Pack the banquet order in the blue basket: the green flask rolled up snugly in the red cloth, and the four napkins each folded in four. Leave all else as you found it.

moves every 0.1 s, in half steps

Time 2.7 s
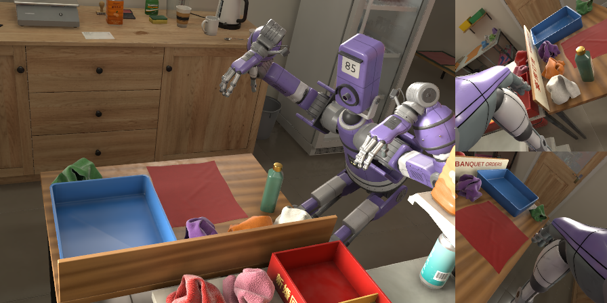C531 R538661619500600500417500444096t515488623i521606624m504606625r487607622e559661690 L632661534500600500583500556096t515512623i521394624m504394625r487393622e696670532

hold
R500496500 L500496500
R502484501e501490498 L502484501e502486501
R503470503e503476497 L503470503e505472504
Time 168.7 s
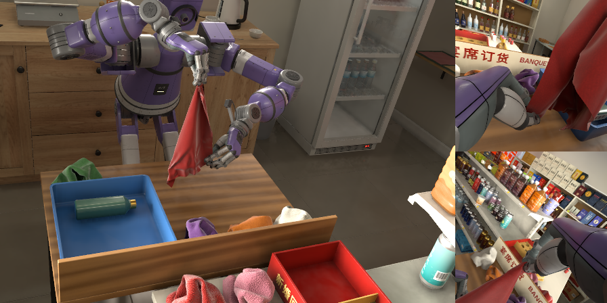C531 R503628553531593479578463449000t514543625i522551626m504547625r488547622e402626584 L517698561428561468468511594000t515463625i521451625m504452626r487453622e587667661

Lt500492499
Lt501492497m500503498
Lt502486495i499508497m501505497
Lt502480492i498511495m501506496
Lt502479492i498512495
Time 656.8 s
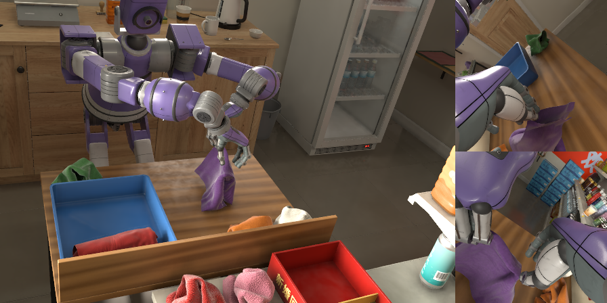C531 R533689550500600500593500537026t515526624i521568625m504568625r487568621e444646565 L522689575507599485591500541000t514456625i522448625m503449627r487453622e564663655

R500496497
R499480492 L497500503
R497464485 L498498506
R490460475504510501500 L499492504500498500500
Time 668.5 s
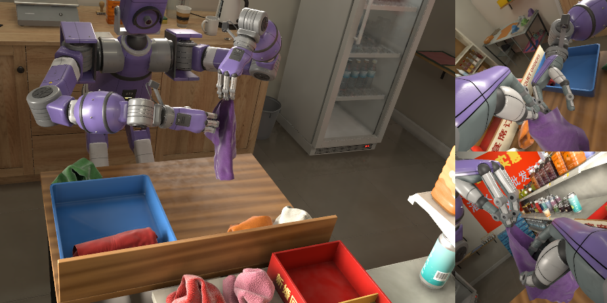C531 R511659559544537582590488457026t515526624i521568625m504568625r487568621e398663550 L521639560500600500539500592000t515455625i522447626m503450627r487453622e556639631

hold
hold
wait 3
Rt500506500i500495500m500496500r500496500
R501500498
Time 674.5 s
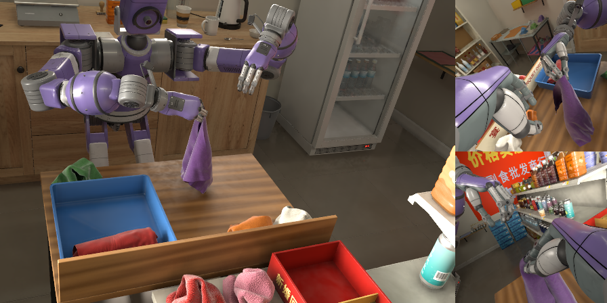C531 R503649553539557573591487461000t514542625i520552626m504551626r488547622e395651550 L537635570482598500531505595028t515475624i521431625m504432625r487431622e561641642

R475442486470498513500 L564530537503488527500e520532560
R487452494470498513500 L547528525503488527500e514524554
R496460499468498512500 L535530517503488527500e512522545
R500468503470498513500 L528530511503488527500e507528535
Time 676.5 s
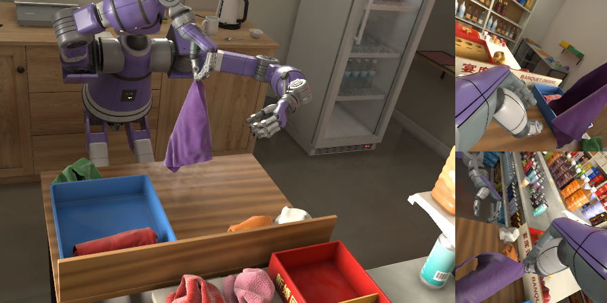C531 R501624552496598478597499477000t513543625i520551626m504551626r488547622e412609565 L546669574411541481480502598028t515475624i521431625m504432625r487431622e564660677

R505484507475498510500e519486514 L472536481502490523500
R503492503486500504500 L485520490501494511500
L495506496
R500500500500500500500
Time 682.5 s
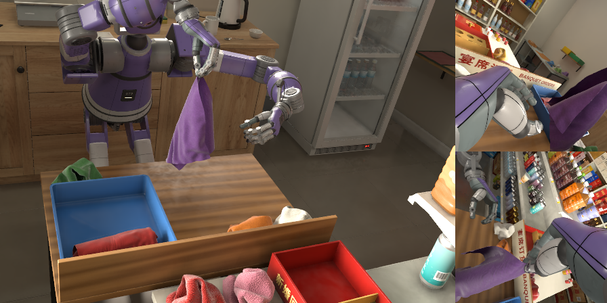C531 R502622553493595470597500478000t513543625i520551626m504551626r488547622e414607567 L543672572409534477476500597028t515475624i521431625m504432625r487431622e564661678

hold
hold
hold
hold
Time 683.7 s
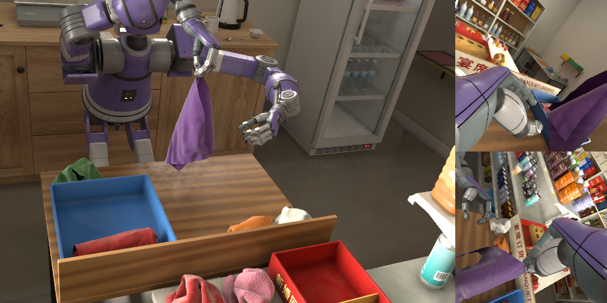C531 R502622552489595471594500465000t513543625i520551626m504551626r488547622e416607568 L542672570410532471472506596028t515475624i521431625m504432625r487431622e564662679

R500500497500524500500 L491506489489492501500
R501500496500524500500 L489506488487492502500
R501500496499524502500 L491506489487492502500
R500500497499526502500 L491506489489492501500
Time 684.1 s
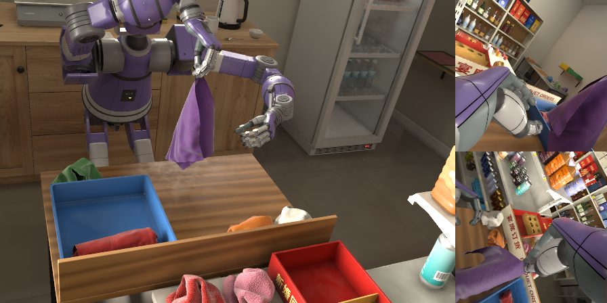C531 R501622551484595473586500450000t514543625i520551626m504550626r488547622e419606570 L540673567411528464466514593028t515475624i521431625m504432625r487431622e563663680

R500500497500526500500 L489506488489492501500
R500500497500524500500 L489506488487492502500
R500500497500524500500 L489506488487492502500
R500500497500524500500 L492506488489492501500
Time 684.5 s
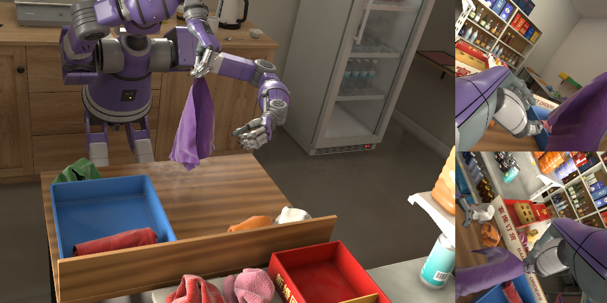C531 R501622551480595477576500435000t514543625i520551626m504550626r488547622e422604573 L538675564413524456461521590028t515475624i521431625m504432625r487431622e563667680

R500500497498524499500 L492504488489492501500
R498500496500524500500 L491506489487492502500
R501500496500524500500 L489508488487492502500
R501500496499524502500 L489506488489492501500
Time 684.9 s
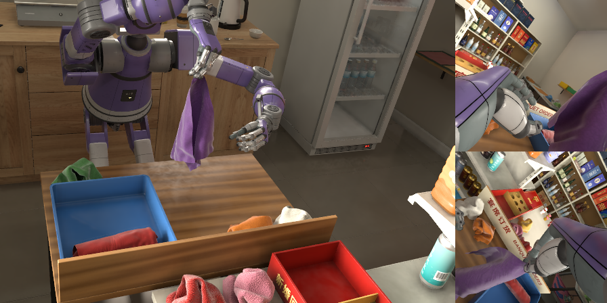C531 R501622550476595480564500423000t514543625i520551626m504550626r488547622e426603575 L536675562416519450456528585028t515475624i521431625m504432625r487431622e561675680

R500500497499524502500 L491506489489492501500e485548493
R498498496500524500500 L491506489487492502500
R498500496500524500500 L491506489487492502500
R498500496500524500500 L489506488489494501500
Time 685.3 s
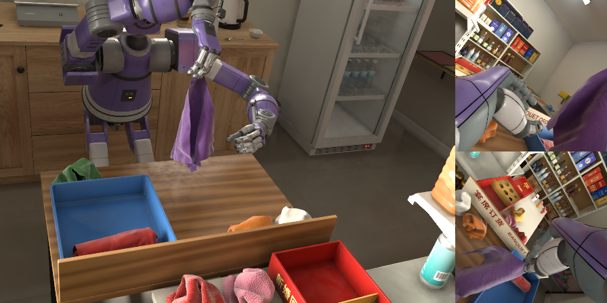C531 R501622550473595485549500413000t514543625i520551626m504550626r488547622e430603578 L534676559419514444451535580028t515475624i521431625m504432625r487431622e558684679

R500500497500524500500 L491506486489494501500
R500500497500524500500e521496521 L492506488489492501500e475552489
L495504493493494502500e481538494
Le491516498
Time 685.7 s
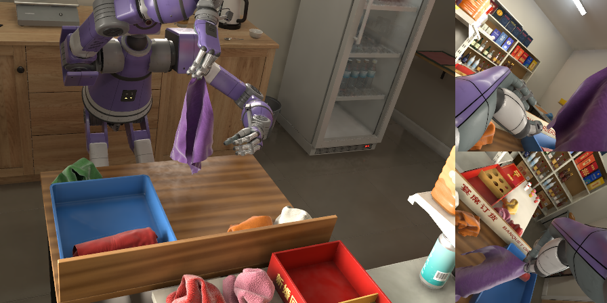C531 R500622549471595488538500407000t514543625i520551626m504550626r488547622e434602582 L533677557421510440447539575028t515475624i521431625m504432625r487431622e554693677

hold
hold
R501500498
R501500498500502500500
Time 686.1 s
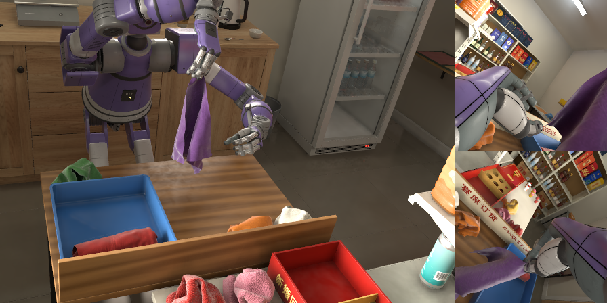C531 R501622549471595488538500407000t514543625i520551626m504550626r488547622e434602582 L533677557421510440447539575028t515475624i521431625m504432625r487431622e554693677

R500500500
hold
hold
hold
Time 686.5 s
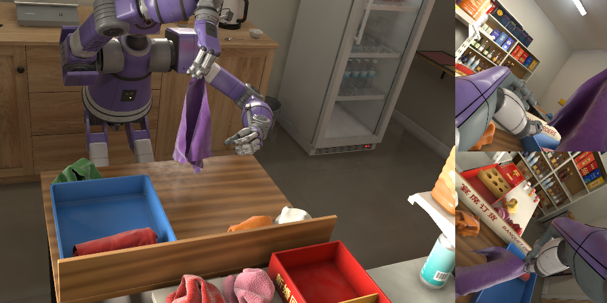C531 R500622549471595489537500407000t514543625i520551626m504550626r488547622e435602582 L533677557421510440447539575028t515475624i521431625m504432625r487431622e554693677

hold
hold
hold
hold
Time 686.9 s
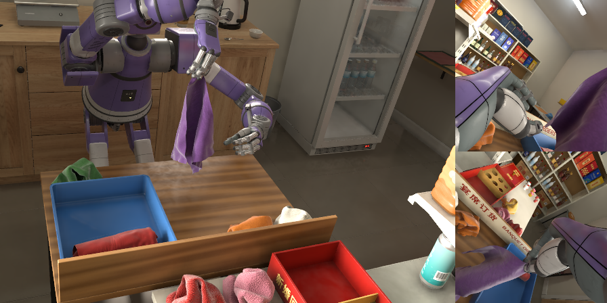C531 R500622549471595489537500407000t514543625i520551626m504550626r488547622e435602582 L533677557421510440447539575028t515475624i521431625m504432625r487431622e554693677

hold
hold
hold
hold
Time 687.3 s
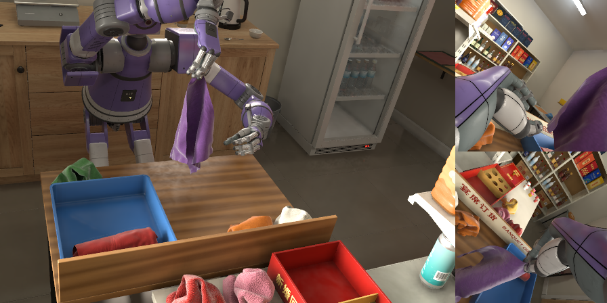C531 R500622549471595489537500407000t514543625i520551626m504550626r488547622e435602582 L533677557421510440447539575028t515475624i521431625m504432625r487431622e554693677

hold
hold
hold
hold
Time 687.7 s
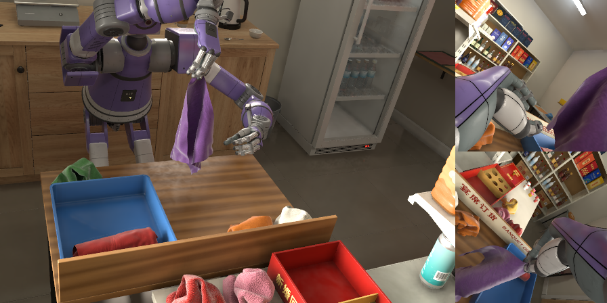C531 R500622549471595489537500407000t514543625i520551626m504550626r488547622e435602582 L533677557421510440447539575028t515475624i521431625m504432625r487431622e554693677

hold
hold
hold
hold
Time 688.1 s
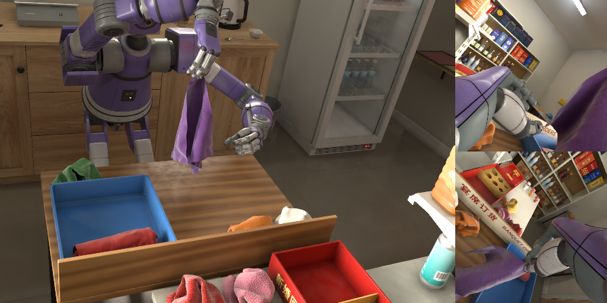C531 R500622549471595489537500407000t514543625i520551626m504550626r488547622e435602582 L533677557421510440447539575028t515475624i521431625m504432625r487431622e554693677

hold
hold
hold
hold
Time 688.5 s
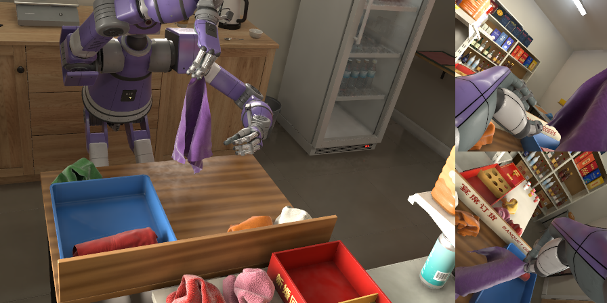C531 R500622549471595489537500407000t514543625i520551626m504550626r488547622e435602582 L533677557421510440447539575028t515475624i521431625m504432625r487431622e554693677

hold
hold
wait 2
L491502492505498507500
L480502483511498515500
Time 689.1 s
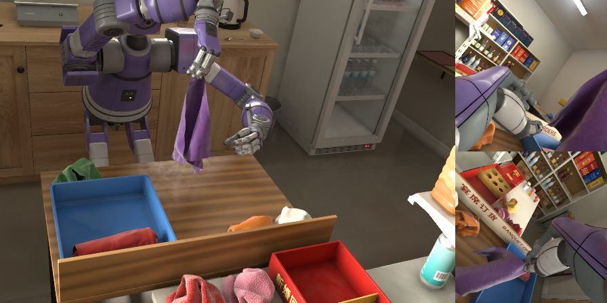C531 R500622549471595489537500407000t514543625i520551626m504550626r488547622e435602582 L532677557421509439446538576028t515475624i521431625m504432625r487431622e554693677

L476502479514496520500
L476500479514496520500e510484485
L480502480514496520500e512482486
L479502482514496520500e514474483
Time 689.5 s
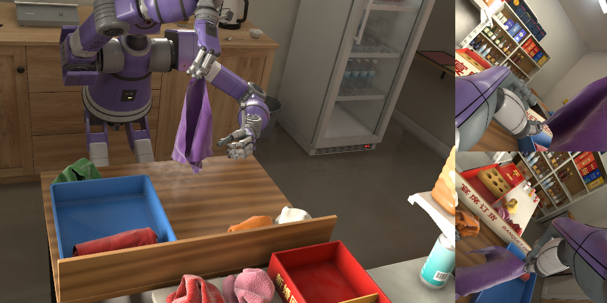C531 R500622549471595489537500407000t514543625i520551626m504550626r488547622e435602582 L527677552421504438440522577028t515475624i521431625m504432625r487431622e556690674

L479502482513496519500
L480500483509498514500
L482502484
L483500486
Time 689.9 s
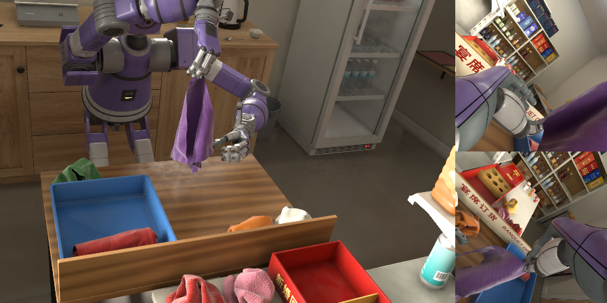C531 R500622549471595489537500407000t514543625i520551626m504550626r488547622e435602582 L523678549422500437438511577028t515475624i521431625m504432625r487431622e559685670

L483500486
L482500487e507486480
L482500487e507484480
L482498487e506488481
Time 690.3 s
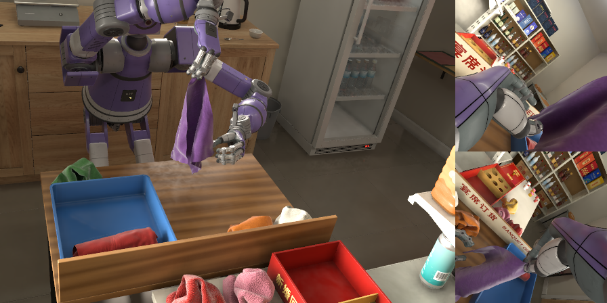C531 R500622549471595489537500407000t514543625i520551626m504550626r488547622e435602582 L520678546422500437438511577028t515475624i521431625m504432625r487431622e560683666

L485500487502500501500e502494483
L486502488e502496486
L492500493e501498490
hold
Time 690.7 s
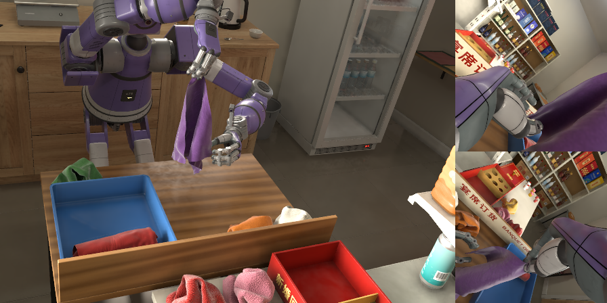C531 R500622549471595489537500407000t514543625i520551626m504550626r488547622e435602582 L517678543422500437437510577028t515475624i521431625m504432625r487431622e560682663

hold
L500500500
hold
hold
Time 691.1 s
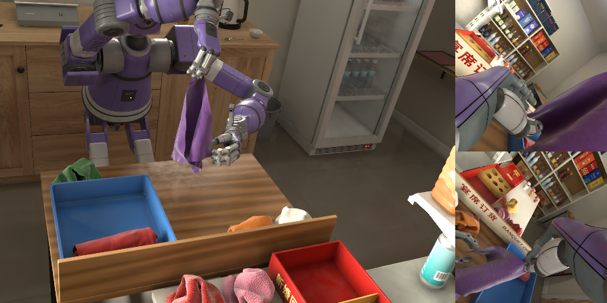C531 R500622549471595489537500407000t514543625i520551626m504550626r488547622e435602582 L517678543422500437437510577028t515475624i521431625m504432625r487431622e560682663

hold
hold
hold
hold
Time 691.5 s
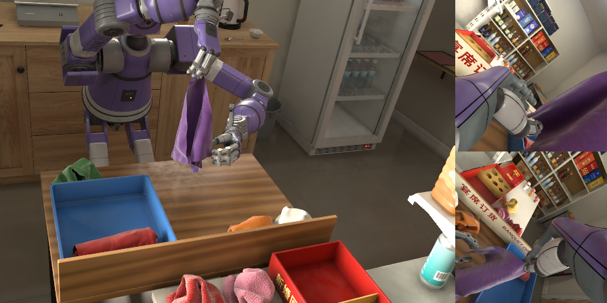C531 R500622549471595489537500407000t514543625i520551626m504550626r488547622e435602582 L517678543422500437437510577028t515475624i521431625m504432625r487431622e560682663

hold
hold
hold
hold
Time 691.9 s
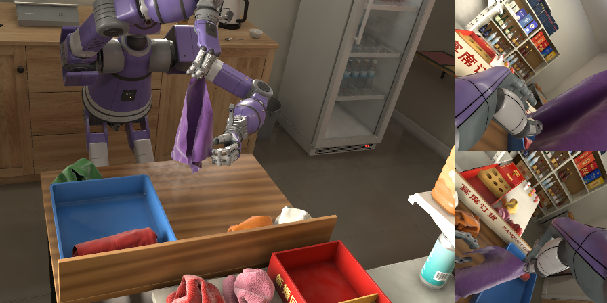C531 R500622549471595489537500407000t514543625i520551626m504550626r488547622e435602582 L517678543422500437437510577028t515475624i521431625m504432625r487431622e560682663

hold
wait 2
Lt500498500m500501500r500501500
L502500501t500494500i500503500m500505500r500505500
L503500500m500505500
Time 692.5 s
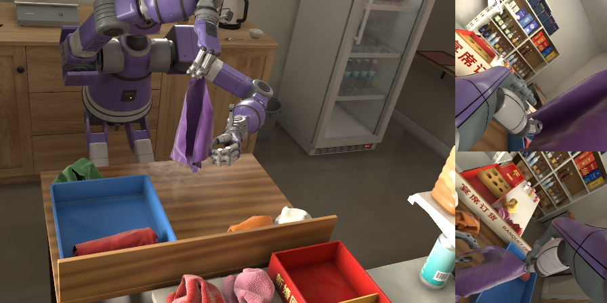C531 R500622549471595489537500407000t514543625i520551626m504550626r488547622e435602582 L517678543422500437437510577025t515473624i521432625m504433625r487433622e560682663

L503500500t500495500i500504500m500505500r500505500
L503500500t500496500i500504500m500505500r500505500
Lt500496500m500505500r500505500
L503500500t500496500i500504500m500506500r500505500
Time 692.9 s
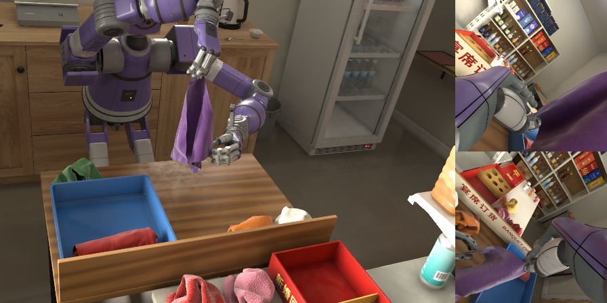C531 R500622549471595489537500407000t514543625i520551626m504550626r488547622e435602582 L518678543422500437437510577013t515467624i521437625m504440626r487440622e560683663

Lt500496500i500504501m500506500r500505500
Lt500495500i500504500m500506500r500505500
Lt500495500i500505500m500506500r500506500
Lt500495500i500506500m500506500r500506500
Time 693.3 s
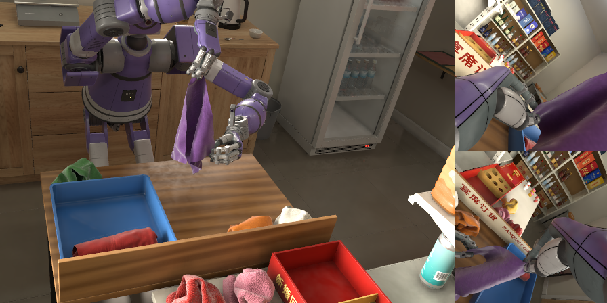C531 R500622549471595489537500407000t514543625i520551626m504550626r488547622e435602582 L518678543422500437437510577003t515462625i521441625m504447626r487445622e560683663

Lt500495500i500505500m500506500r500506500
Lt500494500i500506500r500505500
Li500506499
Lt500493499i500508498
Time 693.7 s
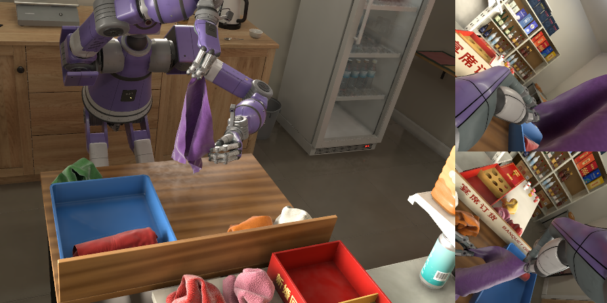C531 R500622549471595489537500407000t514543625i520551626m504550626r488547622e435602582 L518678543422500437437510577000t516459626i521446627m503451627r487453622e560683663

Lt500491497i499507498m501504498
Lt501482494i498511496m501506496
Lt501476491i498515494m501508495
Lm501507496
hold
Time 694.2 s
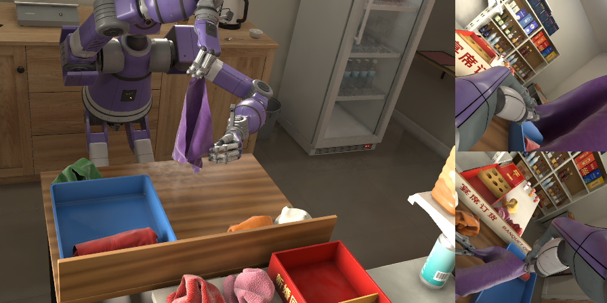C531 R500622549471595489537500407000t514543625i520551626m504550626r488547622e435602582 L518678543422500437437510577000t516458626i522447626m503453626r487453622e560683663

hold
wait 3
R495504503500500497500 L509496511505504491500
R489508506501500496500 L517494520510508482500
R485512508502500494500 L522490527511510478500
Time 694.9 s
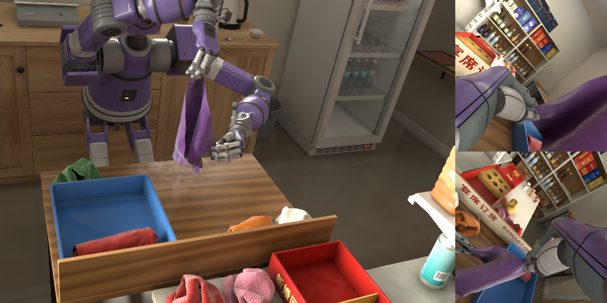C531 R499623550473596489537500407000t514543625i520551626m504550626r488547622e432602580 L520677545421507439440511579000t516458626i522447626m504453625r487453622e562677665

R485512508502500494500 L522490527511512478500
R485514508502500494500 L523490525514512478500
R485514508504500495500 L522490524514510478500
R485514508504500495500 L522488527513510479500e504448522
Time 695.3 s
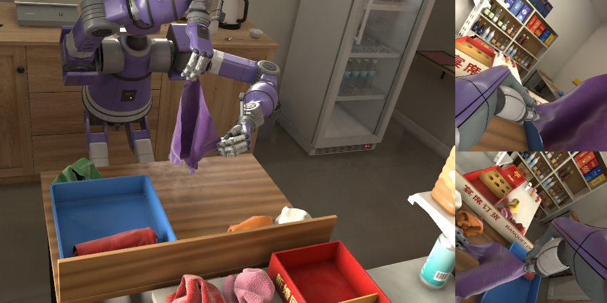C531 R496626552477597490537500407000t514543625i520551626m504550626r488547622e427602577 L524676551419525447448512585000t516458626i522447626m504453625r487453622e565662669

R486514509502500494500 L522488527511510478500e502462523
R488516511502500494500 L522490527513510476500
R486518509502500494500 L519488527513508476500
R486516509502500494500 L516488527513506476500
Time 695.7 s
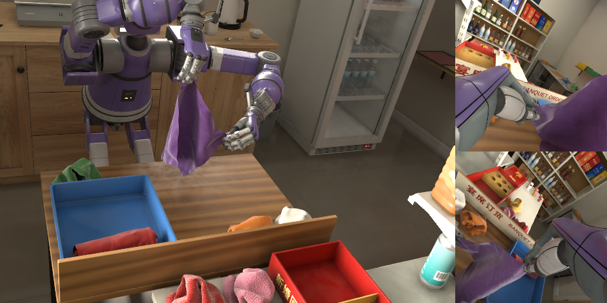C531 R494629554481598492538500407000t514543625i520551626m504550626r488547622e422603573 L528674557421542455456512589000t516458626i522447627m504454625r487453622e565655674

R486518509502500494500 L516486527513504476500
R488520511502500494500 L519486527514504475500
R489520509504500495500 L519486527511504475500
R489520509504500495500 L516484527511504475500
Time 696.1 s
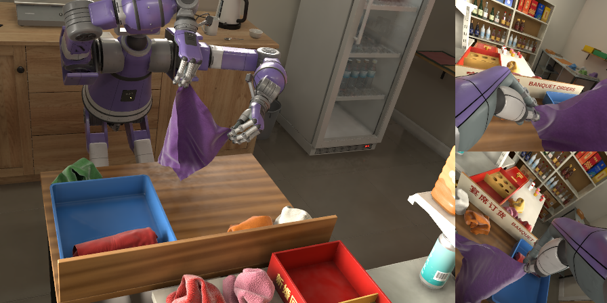C531 R492632556484599493538500407000t514543625i520551626m504550626r488547622e417605570 L532673562427556461460512591000t516458626i522447627m504454625r487453622e564653678

R491520511504500493500 L515482529511504475500
R494518510504500493500 L513482527513504476500
R494518510502500494500 L512480526513502476500
R494518510502500494500e484502494 L510478525513500476500
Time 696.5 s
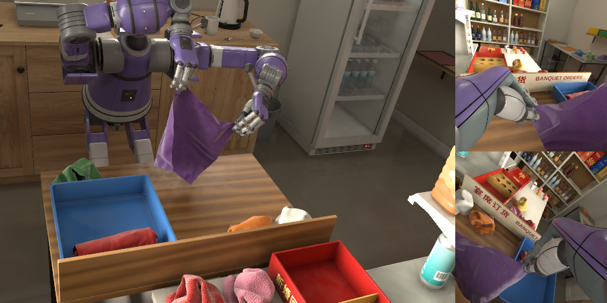C531 R490637558489599496538500407000t514543625i520551626m504550626r488547622e414607568 L535669569439573468464511593000t516458626i522447627m504454625r487453622e564651680

R494518510502500494500 L509476526514498475500
R494516510502500494500 L509476526513498476500
R495518512502500494500 L509476526513500476500
R495520512502500494500 L509476526513500476500
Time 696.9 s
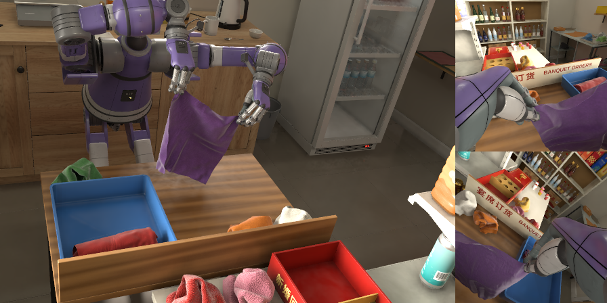C531 R489641560494600497538500407000t514543625i520551626m504550626r488547622e410608566 L538665575453585475465508593000t516458626i522447627m504454625r487453622e564649681

R495522512502500494500 L507476525513500476500
R494522510502500494500 L507480525513498476500
R495524512502500494500 L507482525515498476500
R496528510502500494500 L506484527515498476500
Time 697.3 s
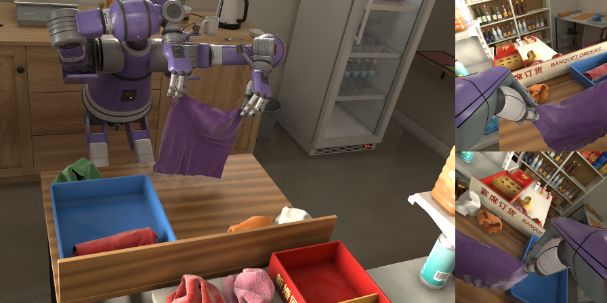C531 R488645563498600499538500407000t514543625i520551626m504550626r488547622e408610564 L540661580469593482465506593000t516458626i522447627m504454625r487453622e564647679

R498530511504500493500 L505484525515498476500
R496530510 L506486524515498476500e499478489
R498532511502500494500 L506486524515498476500
R499534513502500494500 L506486524514498478500
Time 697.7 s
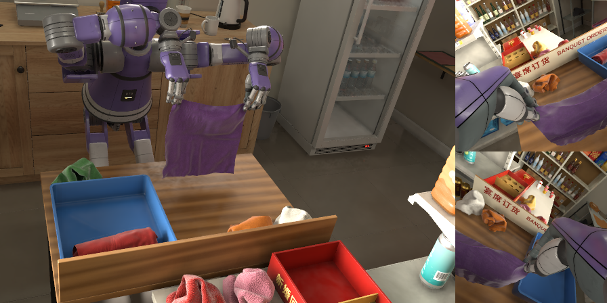C531 R488652565502600501538500407000t514543625i520551626m504550626r488547622e406613562 L542658586485599492464502593000t516458626i522447627m504454625r487453622e564643677

R499534513502500494500 L503490524513498479500
R499522507 L503492515507498485500
R499508502501500498500
R500500500
